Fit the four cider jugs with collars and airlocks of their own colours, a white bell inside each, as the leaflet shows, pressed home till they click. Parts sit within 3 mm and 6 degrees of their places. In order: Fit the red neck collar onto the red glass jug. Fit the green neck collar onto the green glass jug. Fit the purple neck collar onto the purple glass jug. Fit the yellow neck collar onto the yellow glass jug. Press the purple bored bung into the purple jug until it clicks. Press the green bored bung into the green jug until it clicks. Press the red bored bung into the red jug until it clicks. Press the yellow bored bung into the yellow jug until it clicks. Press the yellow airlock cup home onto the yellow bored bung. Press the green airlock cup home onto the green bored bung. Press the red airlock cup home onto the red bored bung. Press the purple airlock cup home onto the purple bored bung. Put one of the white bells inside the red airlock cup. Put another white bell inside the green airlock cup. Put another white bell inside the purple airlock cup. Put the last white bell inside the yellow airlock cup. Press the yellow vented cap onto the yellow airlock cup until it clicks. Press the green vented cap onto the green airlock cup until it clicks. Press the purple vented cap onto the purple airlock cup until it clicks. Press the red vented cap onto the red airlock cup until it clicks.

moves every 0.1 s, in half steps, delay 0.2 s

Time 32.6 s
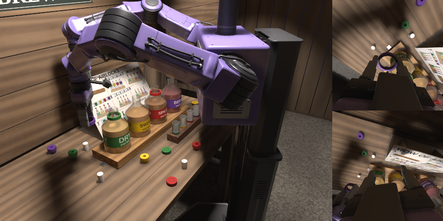C528 R413597510500600500522500598074e491529546 L428615453500600500501500600054e472527393

R501500503 B503500421
L501500503500502500500 B503499417
L502498501 B503499414
B504499411
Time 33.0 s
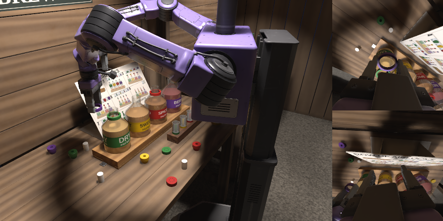C528 R429597543500600500544500590074e511529559 L430615485500600500525500597054e460527414

R502498501 B504499410
B504499410
L500500500 B503499411
B503499413
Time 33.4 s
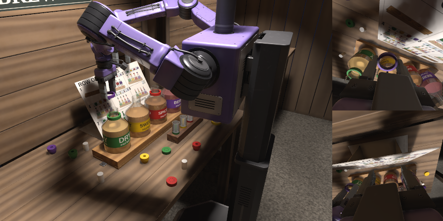C528 R451597570500600500562500578074e537529569 L439615513500600500546500589054e452527440

B503499417
B503499421
B503499427
B503499433
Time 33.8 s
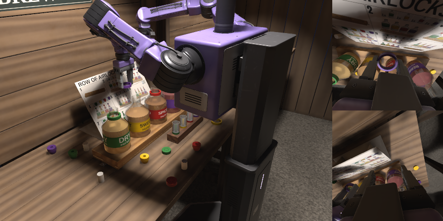C528 R484597595500600500581500559074e563529572 L458615543500600500567500574054e451527466

R499500497 B502499440
L499500497 B502499447
B501499456
B501500465
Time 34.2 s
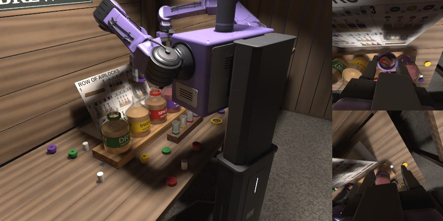C528 R508597607500600500590500544074e583529570 L474615560500600500579500561054e454527485

R497500498 L497500498 B501500474
B501500483
R494500499 L497500498500498500500
R496500500 L497500498
